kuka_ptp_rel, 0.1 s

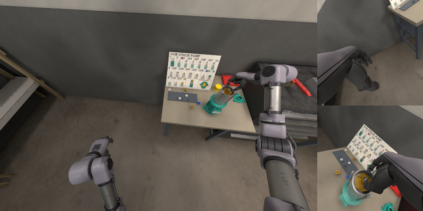R joints 39 44 77 58 -87 -13, 583 -524 1046, -4 16 -99, 98 19 -1, 14, tips 15 26 124, 22 66 125, 5 44 68, -12 42 60, -27 39 54. L joints -15 -8 140 -7 -88 -9, 346 262 915, -1 6 -100, -100 2 1, 59, tips 15 -10 125, 24 -84 126, 5 -84 125, -14 -85 122, -36 -84 109. Torso joints 478. Base. Camera 225 -9 1574, 48 -7 -87, -14 -99 0

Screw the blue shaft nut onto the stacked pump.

R: PTP_REL {A1 0.21, A2 -0.76, A3 1.36, A4 -2.00, A5 -0.70, A6 0.77}
R: GRIP(8.2)
R: SET_thumb({thumb_x -0.1, thumb_y 1.9, thumb_z 0.0})
L: PTP_REL {A1 0.00, A2 0.09, A3 0.01, A4 0.05, A5 -0.01, A6 0.06}
L: GRIP(59.8)
